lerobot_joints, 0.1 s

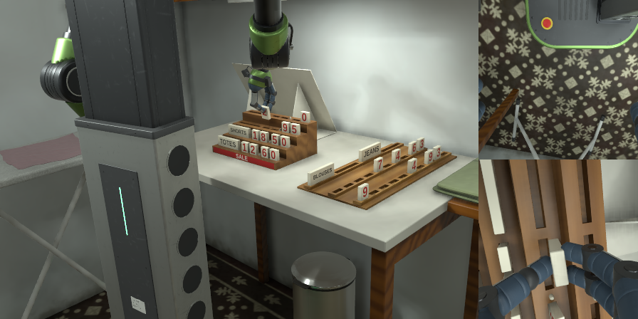R joints -33 32 63 22 -102 43, 576 137 1018, 36 13 -92, 92 -21 33, 5, tips 0 -11 144, 12 11 147, -12 12 146. L joints -4 -34 89 -1 -93 -1, 92 221 773, 2 -1 -100, -100 9 -3, 126, tips 0 75 145, 12 -74 147, -12 -74 147. Torso joints 816. Base. Camera -773 -784 1398, 75 58 -33, 59 -80 -7
{"right_j1.pos": -33.1, "right_j2.pos": 31.7, "right_j3.pos": 62.9, "right_j4.pos": 22.2, "right_j5.pos": -102.0, "right_j6.pos": 43.3, "right_grip.pos": 4, "right_thumb_x.pos": 0.0, "right_thumb_y.pos": -11.2, "right_thumb_z.pos": 144.1, "right_index_x.pos": 11.5, "right_index_y.pos": 10.5, "right_index_z.pos": 146.6, "right_middle_x.pos": -11.5, "right_middle_y.pos": 11.8, "right_middle_z.pos": 146.1, "left_j1.pos": -4.1, "left_j2.pos": -34.4, "left_j3.pos": 89.0, "left_j4.pos": -0.7, "left_j5.pos": -93.0, "left_j6.pos": -1.1, "left_grip.pos": 100, "left_thumb_x.pos": 0.0, "left_thumb_y.pos": 75.2, "left_thumb_z.pos": 145.4, "left_index_x.pos": 11.5, "left_index_y.pos": -74.1, "left_index_z.pos": 146.5, "left_middle_x.pos": -11.5, "left_middle_y.pos": -74.1, "left_middle_z.pos": 146.5, "t1.pos": 815.9, "forward.pos": 0.0, "left.pos": 0.0, "turn_left.pos": 0.0}

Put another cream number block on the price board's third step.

{"right_j1.pos": -32.4, "right_j2.pos": 38.9, "right_j3.pos": 47.4, "right_j4.pos": 23.9, "right_j5.pos": -102.1, "right_j6.pos": 42.5, "right_grip.pos": 0, "right_thumb_x.pos": 0.0, "right_thumb_y.pos": 15.4, "right_thumb_z.pos": 128.6, "right_index_x.pos": 11.5, "right_index_y.pos": -14.8, "right_index_z.pos": 132.5, "right_middle_x.pos": -11.5, "right_middle_y.pos": -12.1, "right_middle_z.pos": 133.3, "left_j1.pos": -4.1, "left_j2.pos": -34.5, "left_j3.pos": 89.0, "left_j4.pos": -0.7, "left_j5.pos": -93.0, "left_j6.pos": -1.1, "left_grip.pos": 100, "left_thumb_x.pos": 0.0, "left_thumb_y.pos": 75.2, "left_thumb_z.pos": 145.4, "left_index_x.pos": 11.5, "left_index_y.pos": -74.1, "left_index_z.pos": 146.5, "left_middle_x.pos": -11.5, "left_middle_y.pos": -74.1, "left_middle_z.pos": 146.5, "t1.pos": 815.9, "forward.pos": 0.0, "left.pos": 0.2, "turn_left.pos": 0.0}
